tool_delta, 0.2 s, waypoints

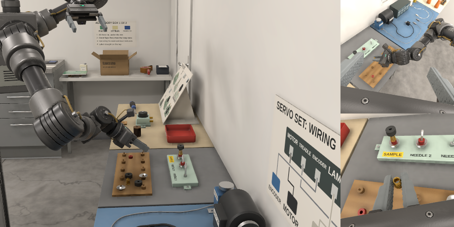R -93 502 1261, 73 61 31, 39 0 -92, 15. L -303 79 1402, 43 58 -69, -85 0 -53, 110. Camera 1389, 0 28 96, 100 -1 0

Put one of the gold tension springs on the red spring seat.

R539529530496499503495 L500499500
